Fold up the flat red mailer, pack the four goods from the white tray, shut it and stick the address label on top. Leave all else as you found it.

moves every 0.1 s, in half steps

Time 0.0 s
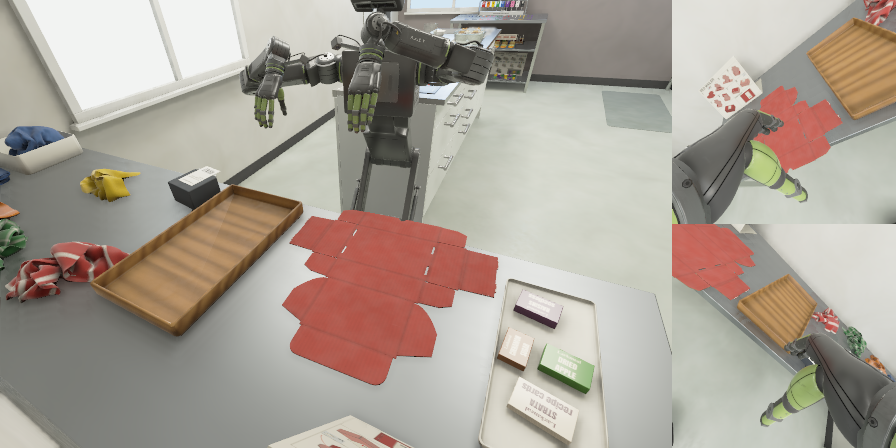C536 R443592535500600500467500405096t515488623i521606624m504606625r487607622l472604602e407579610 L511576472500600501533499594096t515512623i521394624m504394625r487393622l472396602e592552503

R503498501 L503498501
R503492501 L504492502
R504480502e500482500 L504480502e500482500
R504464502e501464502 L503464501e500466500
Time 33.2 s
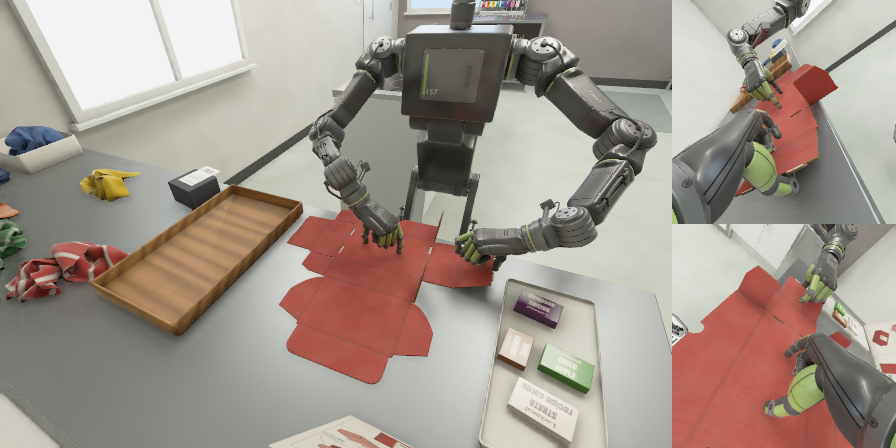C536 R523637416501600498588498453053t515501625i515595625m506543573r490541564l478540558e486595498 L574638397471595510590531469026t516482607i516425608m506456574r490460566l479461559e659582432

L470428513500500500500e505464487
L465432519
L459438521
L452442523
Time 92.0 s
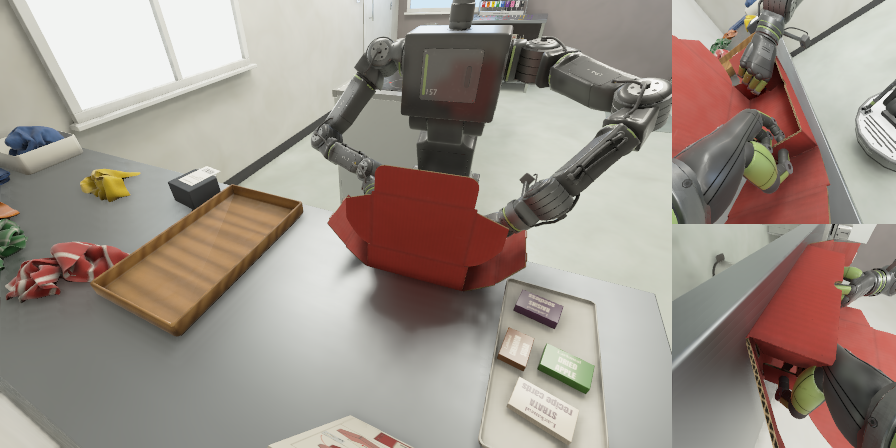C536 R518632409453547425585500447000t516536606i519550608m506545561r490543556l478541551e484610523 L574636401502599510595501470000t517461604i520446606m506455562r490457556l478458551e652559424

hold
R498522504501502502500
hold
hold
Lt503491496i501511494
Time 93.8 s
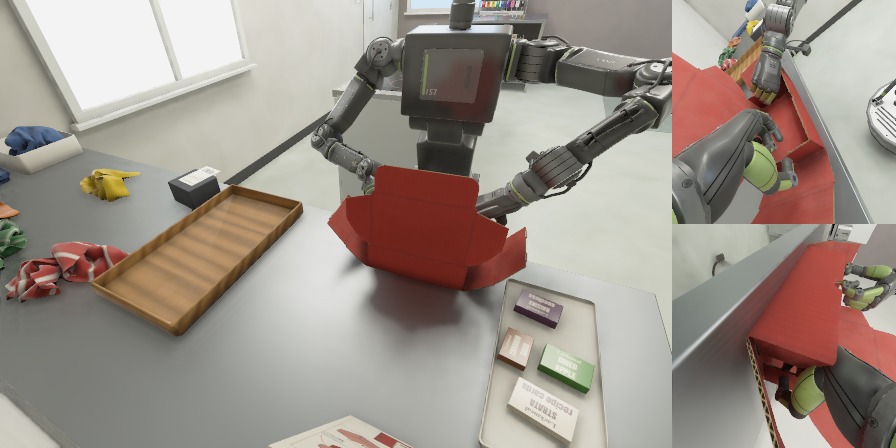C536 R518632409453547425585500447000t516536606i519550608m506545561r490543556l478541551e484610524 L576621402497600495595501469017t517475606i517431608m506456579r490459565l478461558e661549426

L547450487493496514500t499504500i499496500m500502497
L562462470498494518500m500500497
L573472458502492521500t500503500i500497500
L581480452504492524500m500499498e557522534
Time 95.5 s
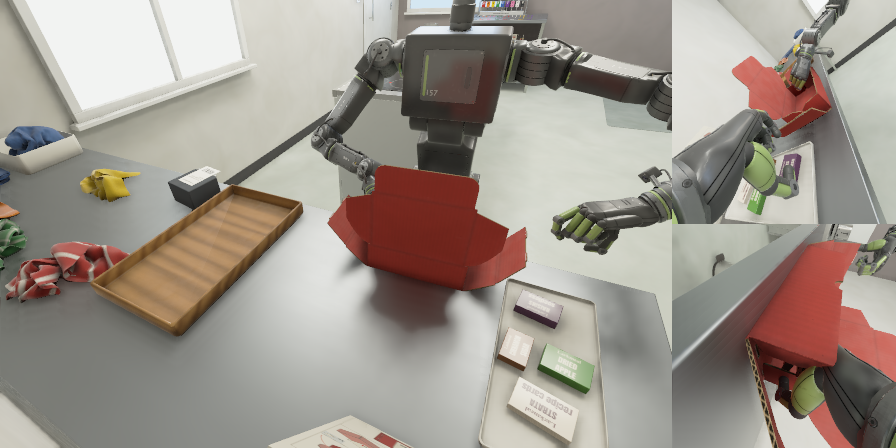C536 R518632409453547425585500447000t516536606i519550608m506545561r490543556l478541551e484610523 L615615380464593494592534481030t516484607i516423608m506456575r490459566l479461560e685560440

Lt502508512i501488514m499499520r500502512l500501504
Lt502518516i502478516m498478542r499491538l500499525
Lt498525512i503476510m498445545r495457554l497476546
Lt500520505i505485503m499446530r498434542l492442540
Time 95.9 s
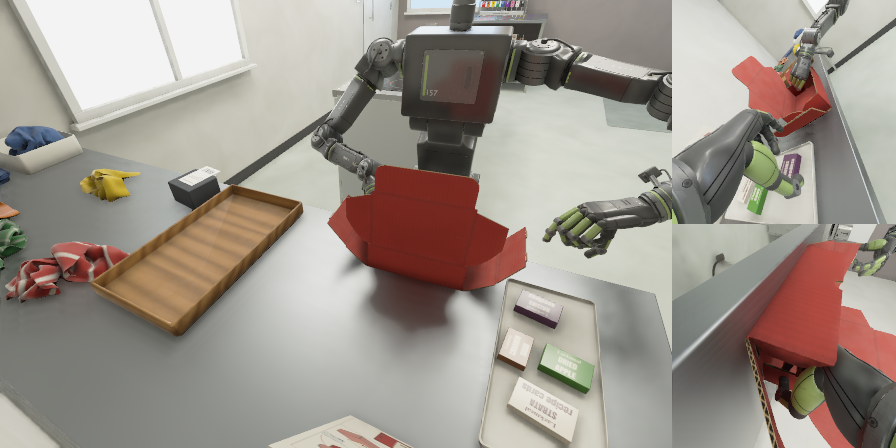C536 R518632409453547425585500447000t516536606i519550608m506545561r490543556l478541551e484610523 L615615380464593493592534481067t517501623i517400624m504438616r489452604l479461585e685560440

Lt499511500m500462510r499449519l492437518
Lt499504499m500481500r501474501l495457498
Lr500488498l500485495
Ll501496498
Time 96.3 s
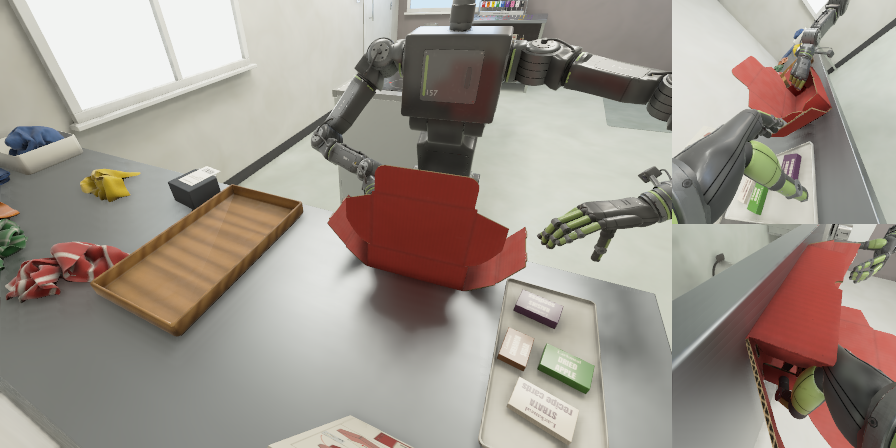C536 R518632409453547425585500447000t516536606i519550608m506545561r490543556l478541551e484610523 L615615380464593494592534481096t516512623i521395624m504396625r488399623l471398604e685560440

Lr500494499l501497498
hold
hold
hold
hold
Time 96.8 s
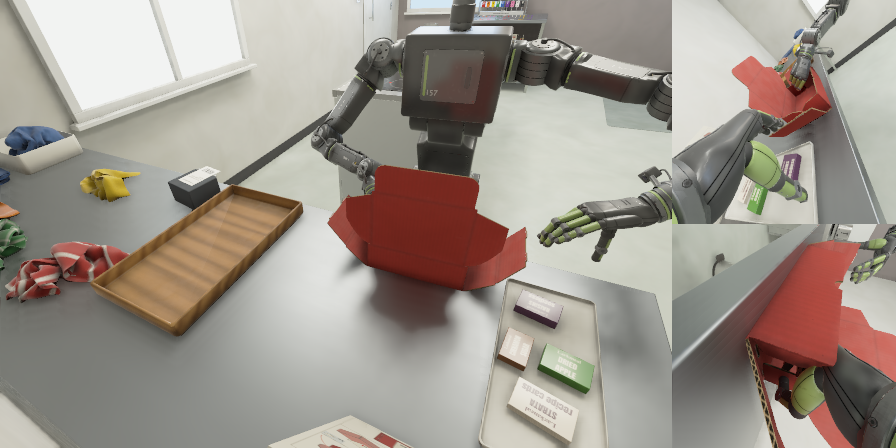C536 R518632409453547425585500447000t516536606i519550608m506545561r490543556l478541551e484610523 L615615380464593494592534481096t515512623i521395624m504394625r488393622l472395602e685560440

Rt504518489i504484487 L494526502t500498500i500501500m500502500r500502500l500502501e493518497
Rt504520487i505482485 L488550503t500496501i500501500m500501500r500504500l500503502e489534498
L478538510t500497501i500503501m500503500l500503502e492526498
L465512516t500497501i500503501m500504500r500503500l500503502
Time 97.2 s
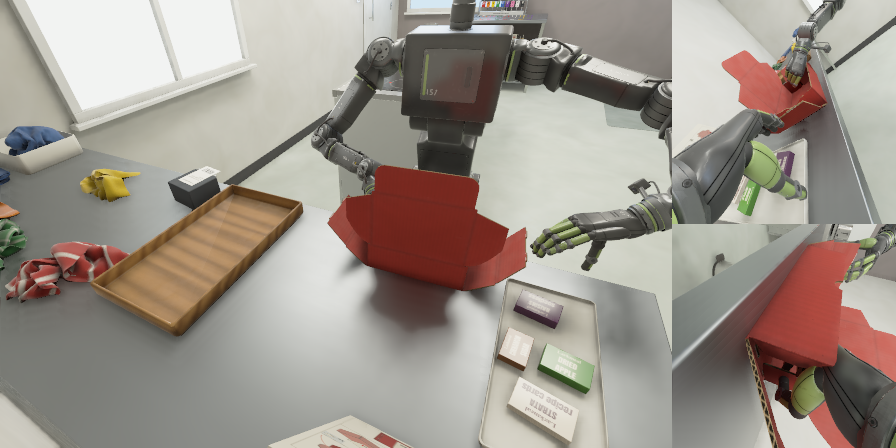C536 R518632409453547425585500447000t516536606i519550608m506545561r490543556l478541551e484610524 L613622381464593494592534481096t515509624i521396625m504395625r488397622l472398603e683565440

L456492520r500502500l500502501
L449480525t500497500i500504500m500504500r500503500l500502501
L446474524t500493501i500503500m500501500
L445478525t500487502i500505501m500503501r500504500l500501501
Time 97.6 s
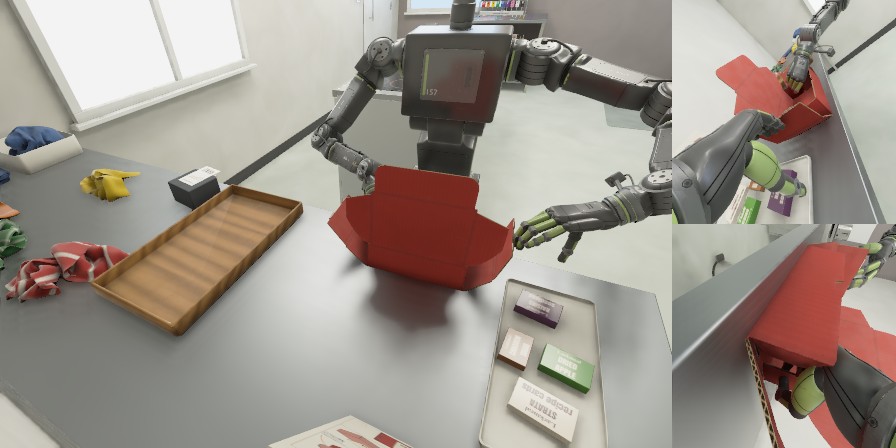C536 R518632409453547425585500447000t516536606i519550608m506545561r490543556l478541551e484610524 L602619386464593493592534481090t515505624i521401625m504400625r488400622l473402605e683564439

L445480525t500478502i500510502m500506501
L444482524500502500500t501479501i500511502m500507501r500504500l500502501
L444486524500504500500t501473498i500514501m500508500
L444490524t501481497i500511500m500507500r500504500l500503501e480490485
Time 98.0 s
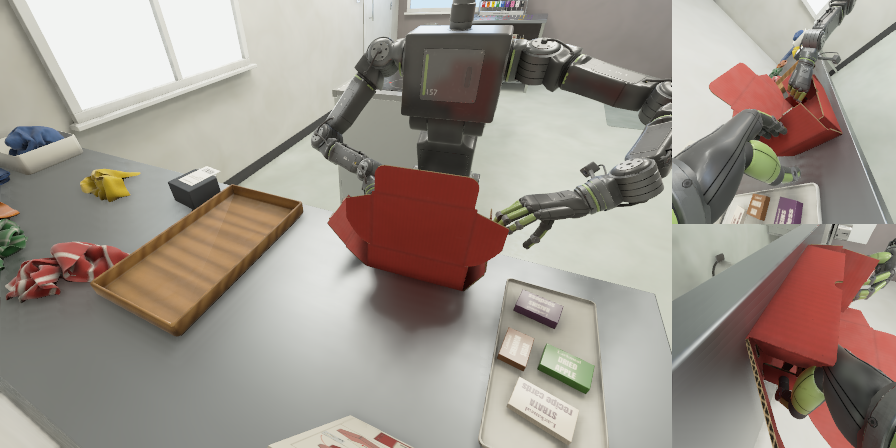C536 R518632409453547425585500447000t516536606i519550608m506545561r490543556l478541551e484610524 L590615391464593494592535480056t516481626i521413628m504407626r488404622l472403606e680564437

L442496525499504498500t500492498i500508498m500507499
L444502524499506498500t499522500i500494498m500503500r500506500l500505502
L449512520499508498500t499526500i500490498m500498499r500503500
L455518516498508497500t499514500i500496499m500505500r500510500l500509502
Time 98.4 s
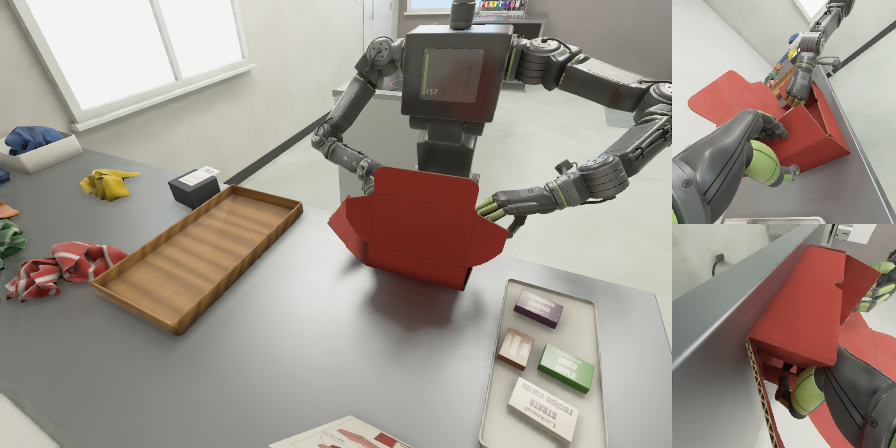C536 R518632409453547425585500447000t516536606i519550608m506545561r490543556l478541551e485610524 L578616395464593495591534476058t515487625i521417626m504413625r488409622l472408608e674564433

L463522513498508494500t500506499i500493499m501500500r500503500l500503501
L468526510497510492500t500499500i500498500r500505500l500503500
L476528507493510490500i501496500m500501500
L481530503491508487500t500496500i501502500m500505500r500504500l500504500
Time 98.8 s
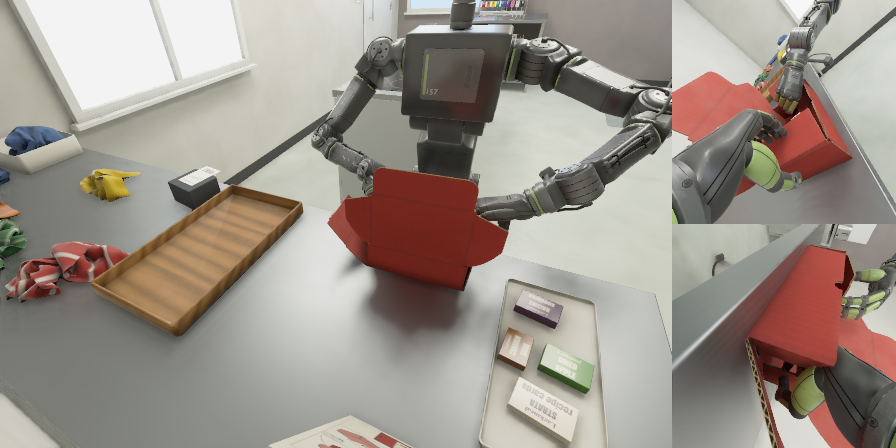C536 R518632409453547425585500447000t516536606i519550608m506546562r490543556l478541551e485610524 L571622397469595495591528469062t515492624i520416625m504413625r488415622l472413609e667565430

L485528503485506486500t500491500i500505500m500503500
L488524501481506486500t501480498i500511500m500504499r500505500l500505500e484484491
L493520500478504489500t502470494i499517498m500507498
L494520499474504491500t502470492i500519497m500510498r500506500l500505500
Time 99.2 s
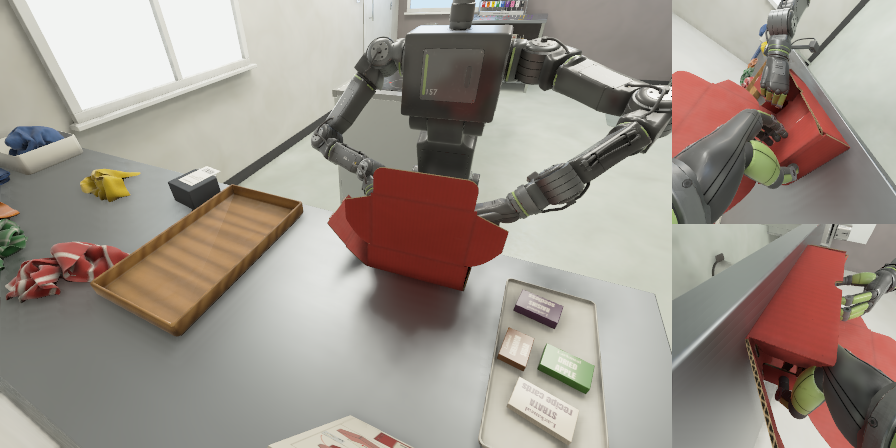C536 R518632409453547425585500447000t516536606i519550608m506546562r490543556l478541551e485610524 L569627397478596484591515462042t516478623i521422625m504420624r488419622l472418609e663563428

L496520498471500493500t501479495i500515498r500506500l500505500
L494522499469498497500t500483496i500512498m500507500r500509500l500508500
L493520497468496502500t500488497i500508499r500508500l500508500
L493520493467496505500t500494499i500502500m500501501
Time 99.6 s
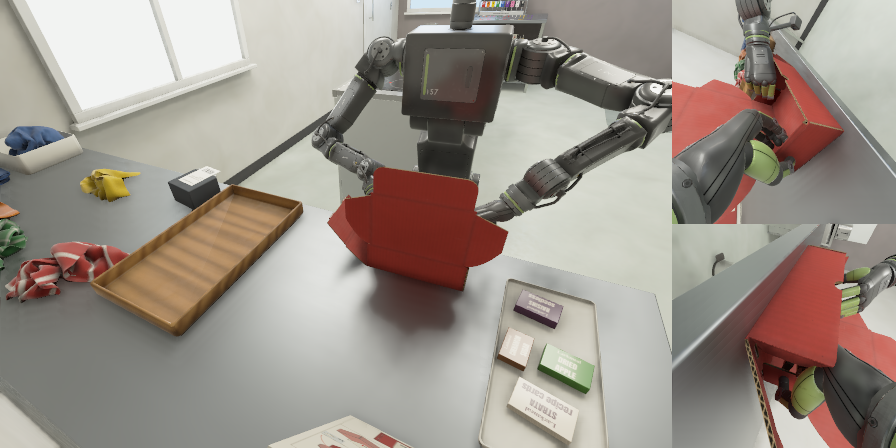C536 R518632409453547425585500447000t516536607i519549608m506546562r490543556l478541551e485610523 L570631395481590462592503461021t516468622i521435623m504429624r488428622l472426609e664560428

L493518490471494507500t500500501i500497501m500498501e499488498
L495514489475494510500t500503501i500495501m500497501
L495512489475494510500i500498501e510528508
L497512485473492511500t500499500i500502500m500501500e525570522
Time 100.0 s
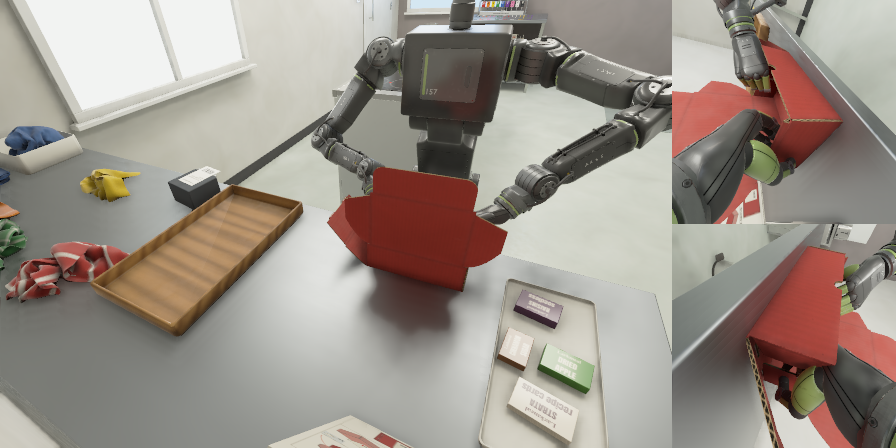C536 R518632409453547425585500447000t516536607i519549608m506546562r490543556l478541551e485610524 L568633392477580444593501464028t515471623i521430624m504427625r488431622l472429609e665561428

L500512483472492512500t500497499i500504499m500503499r500499500l500499500e526590531
L502512484472494505500t500497499m500504499
L502514489474496494500
L503510491483498492500
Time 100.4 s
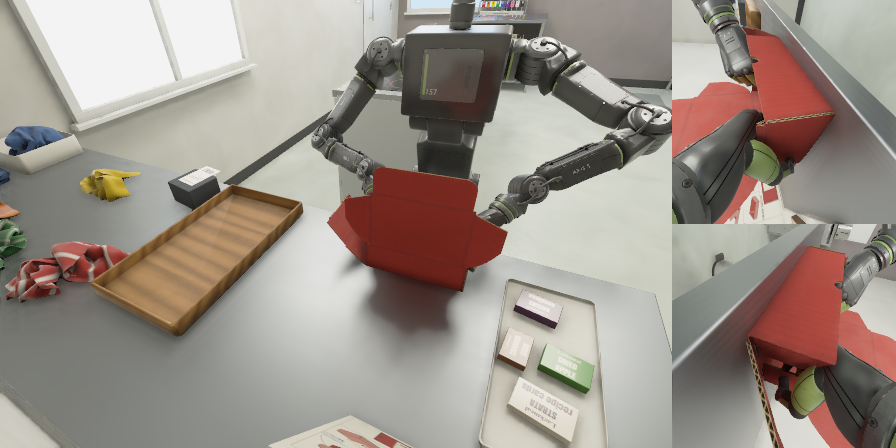C536 R518632409453547425585500447000t516536607i519549608m506546562r490543556l478541551e485610524 L567636390477566429595498468025t516469622i521429624m504431624r488430622l472428609e669577434

L504506492492498496500i500505499
Li500506499
Lt500507502i500498501m500500501r500504500l500504500
Li500497501m500502501r500505500l500505500
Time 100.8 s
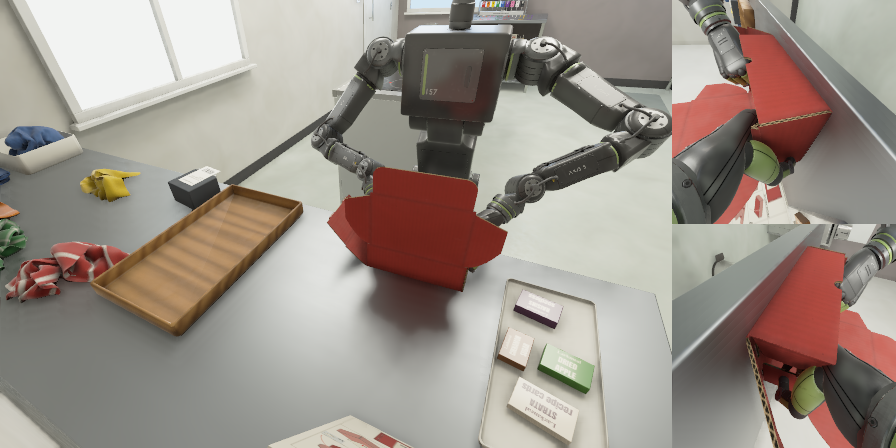C536 R518632409453547425585500447000t516536607i519549608m506546562r490543556l478541551e485610523 L567636390478564427595496468025t515470622i521429624m504431624r488430622l472429609e669578435

Li500497501r500505500l500505500
Lt500499500i500501500m500499500r499500500l501500500
Lt501483496i500510499m500503499r500498500
Lt503470490i500517497m500507498r500498500l500498500
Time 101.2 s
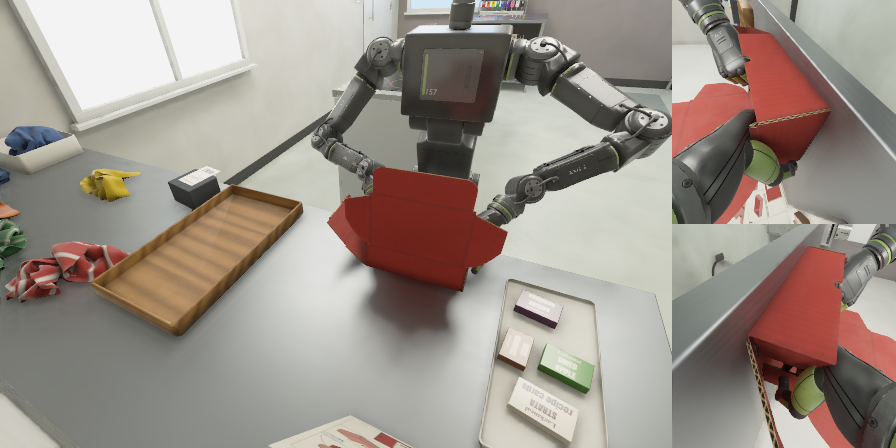C536 R518632409453547425585500447000t516536607i519549608m506546562r490543556l478541551e485610523 L568636389478564427595496468029t516472623i521426625m504430625r487434622l473432609e669578435

Lt503467486i500520495m500509497
Lt503474488
L501500497t503476489i499520494m500511497r500503500l500502500
Lt503485495i499515496m500509498l500503500
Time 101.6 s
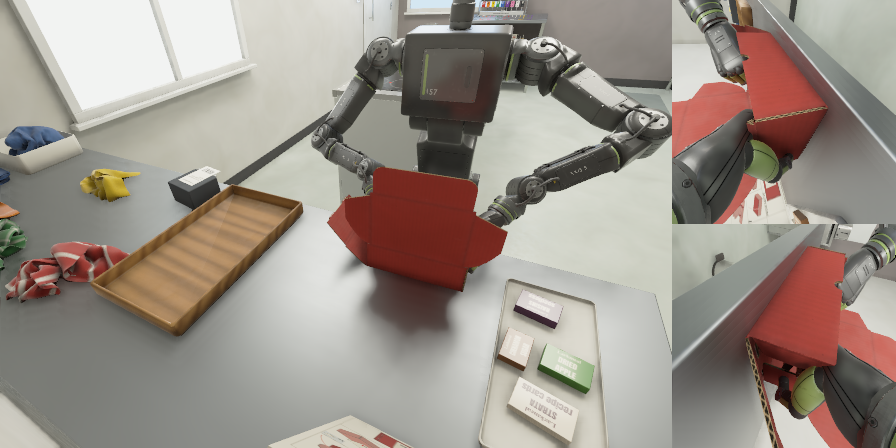C536 R518632409453547425585500447000t516536607i519549608m506546562r490543556l478541551e485610524 L568636389479565427595495468017t515463621i521429625m504432624r488433622l472431609e669578435

Lt503483494i499516496
Lt504479491i499518495m500510497
Lt504474488i499519494
Lt504478490i499516495m501509497
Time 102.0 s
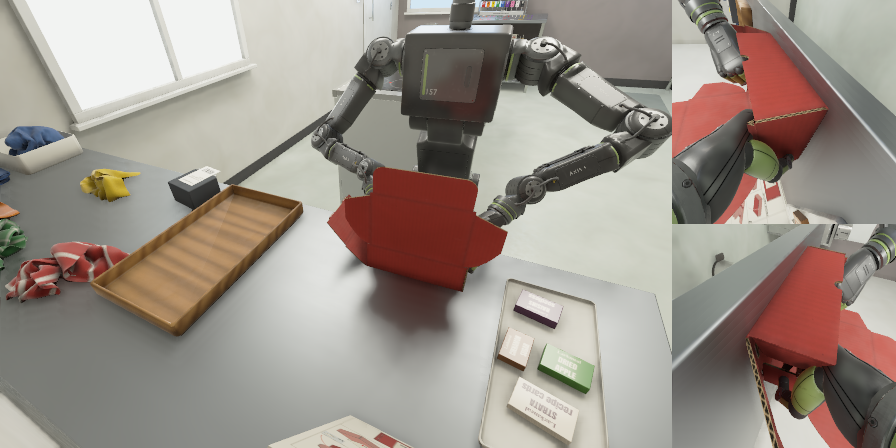C536 R518632409453547425585500447000t516536607i519549608m506546562r490543556l478541551e485610523 L568636389479565427595495468016t515463622i521430625m504433625r488435622l472434609e669578435

Lt502491497i500507499m500503499
Lt500501500i500499500m500499500r500499500l500499500
Lt500503500i500497500m500497500r500497500l500497500
Lt500503500i500497500m500497500l500496500
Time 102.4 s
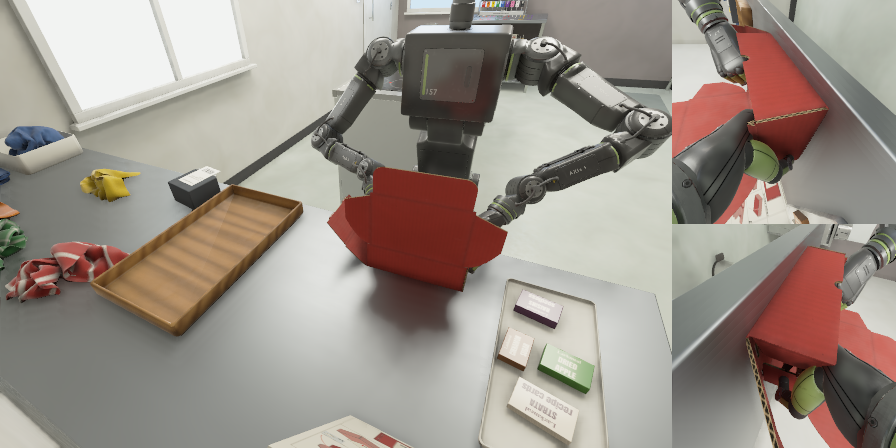C536 R518632409453547425585500447000t516536607i519549608m506546562r490543556l478541551e485610524 L568636389479564427595495468022t515466622i521427625m504430625r488434622l472432609e669578435

Lr500497500l500497500
hold
L500500500
Lt500504502i501500500m500499500r500504500l500504500
Lt500503502r500505500l500505500
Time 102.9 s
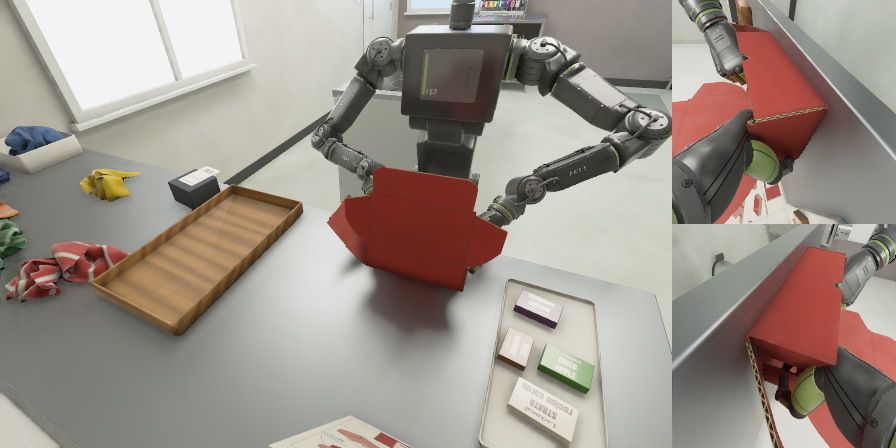C536 R518632409453547425585500447000t516536607i519549608m506546562r490543556l478541551e485610524 L568636389479564426595495468026t515468622i521425625m504429625r488432622l472431609e669578435

Lt500502502r500505500l501505500
L500502500t500499501r500501500l501506500
Lt500498500i499500500l500505500
Lt500497500l500505500
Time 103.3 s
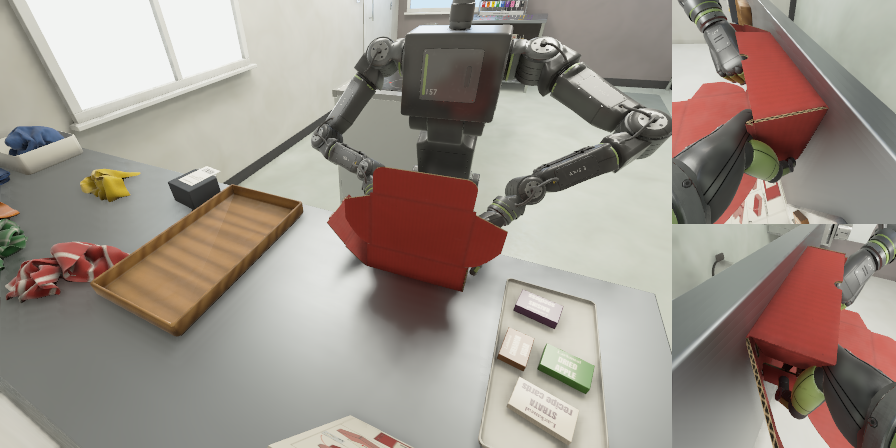C536 R518632409453547425585500447000t516536607i519549608m506546562r490543556l478541551e485610524 L568637389479564426595495468028t515469624i521425625m504428625r487435622l473438609e669578435

Lt500497500l500505500
Ll500505500
Lt500497500l500505500
Lt500497500l500505500
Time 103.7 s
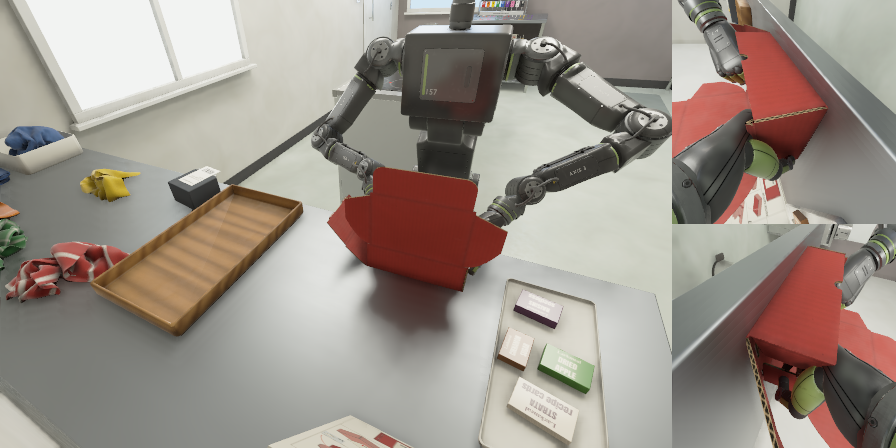C536 R518632409453547425585500447000t516536607i519549608m506546562r490543556l478541551e485610524 L568637389479564427595495468025t515466624i521424625m504428625r487434622l472443610e669578435

Lt500497500l501500500
Lt501491497i500506499m500502500r500497499l501486499
Lt503478491i500513498m500506499
Lt505467483i500520495m501510497
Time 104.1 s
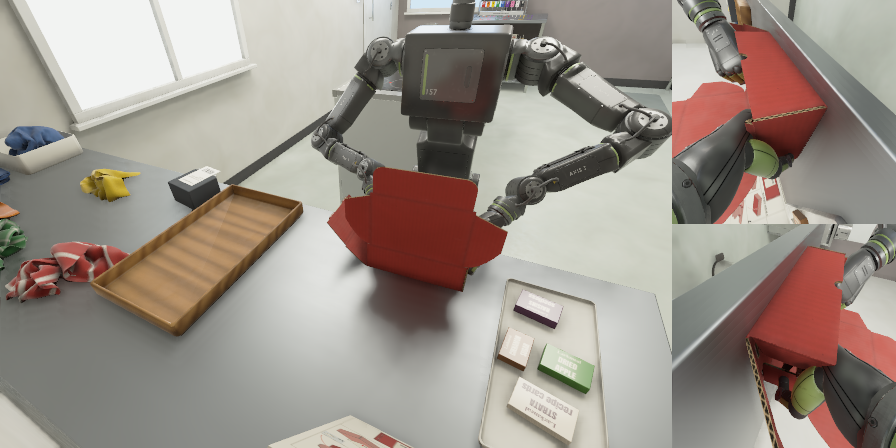C536 R518632409453547425585500447000t516536607i519549608m506546562r490543556l478541551e485610524 L568637388479565426595495469019t515462623i521427625m504430625r487432621l473432609e669578435

L498498501i500519495r500502499
Lt504471485i499518495m500510497r500504499l500502500
Lt504475488i499515496m500508498r500503500l500501500
Lt503480491i499512497m500506498
Lt503478490i500513497m500506498l500501500
Lt503482493i500510498m500505499r500502500
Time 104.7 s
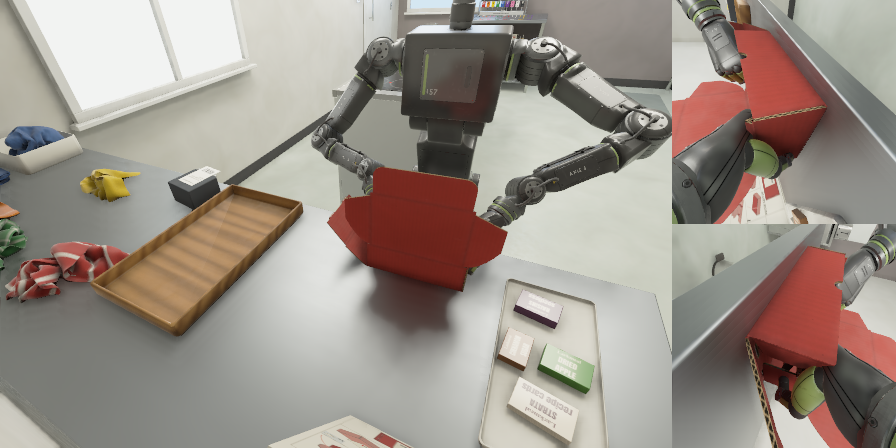C536 R518632409453547425585500447000t516536607i519549608m506546562r490543556l478541551e485610524 L568637388480565427595494469016t515461623i521429625m504431625r487434621l473432609e669578435

Lt501492497i500504499m500502499r500501500l500501500
Lt500501500i500499500m500499500r500499500l500499500
Lt500502500i500497500m500497500r500496500l500496500
Lm500497500l500497500
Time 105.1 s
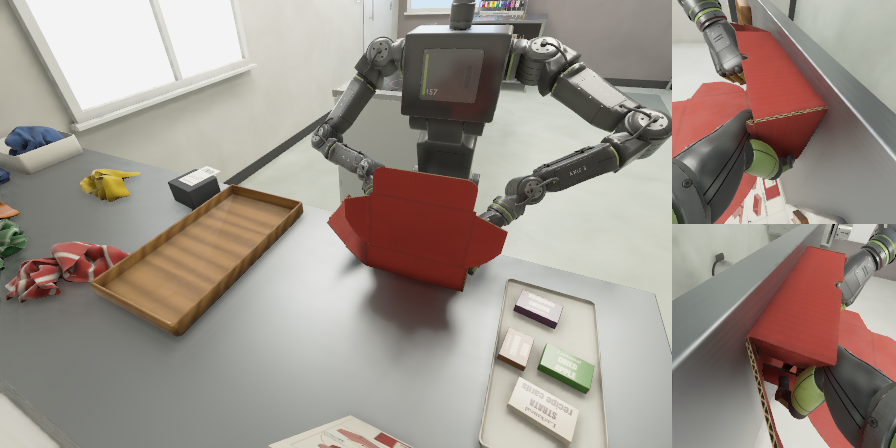C536 R518632409453547425585500447000t516536607i519549608m506546562r490543556l478541551e485610524 L568637388479565427595495468022t515465624i521426625m504429625r487432621l473430609e669578435

Lr500498500
hold
L500498500t500499499m500502500
L500496500t500503500i500499500r500503500l500503500
Lm500504501r500504500l500505500
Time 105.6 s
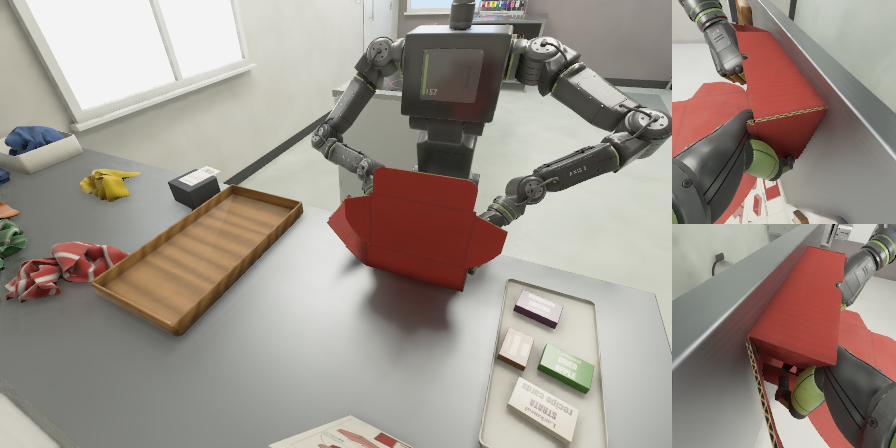C536 R518632409453547425585500447000t516536607i519549608m506546562r490543556l478541551e485610524 L568636389479565427595495468024t515465623i521425625m504429625r487432621l473429609e669578434

Lt500502500i500500501m500499500r500499500l499500500
Lt501487496i500508499m500503499r500498500
Lt503474490i500515497m500506497l500497500
Lt504469485i499518495m500509497
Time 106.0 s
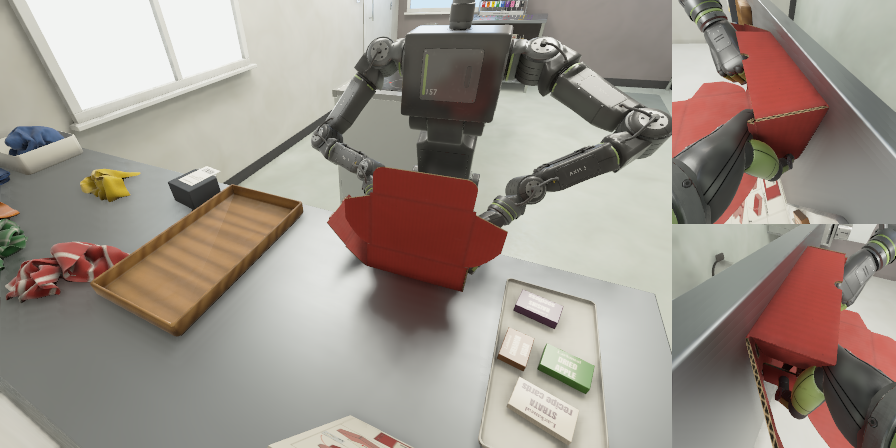C536 R518632409453547425585500447000t516536607i519549608m506546562r490543556l478541551e485610524 L568636388479564426595495469019t515462622i521427625m504430625r487432621l472430609e669578435

Lt503481492i499512497m500506498
Lt503479491i499514497m500508498r500501500l500501500
Lt504478490i500514497
Lt504474487i500516496m500509497
